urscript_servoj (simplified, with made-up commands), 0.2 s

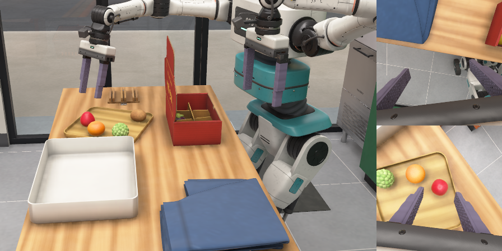R joints 95 21 -94 55 -87 74 8, 672 -152 121, 26 12 -96, 43 -90 0, 66. L joints -4 117 21 116 122 -92 33, 339 365 249, 0 0 -100, 0 -100 0, 128. Torso joints 315. Base. Camera 1058 1345 691, -41 -81 -41, -90 44 3
right: servoj([1.6568, 0.3672, -1.6414, 0.9567, -1.5233, 1.2997, 0.1433])
right: rq_move(123)
left: servoj([-0.0651, 2.0487, 0.3752, 2.0287, 2.1265, -1.6049, 0.5764])
left: rq_move(0)
set_torso([0.315])
set_base([0.000, 0.000, 0.0000])

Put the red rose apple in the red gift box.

right: servoj([1.6082, 0.3406, -1.6517, 0.9104, -1.5459, 1.2414, 0.1524])
left: servoj([-0.0637, 2.0473, 0.3745, 2.0291, 2.1266, -1.6058, 0.5764])
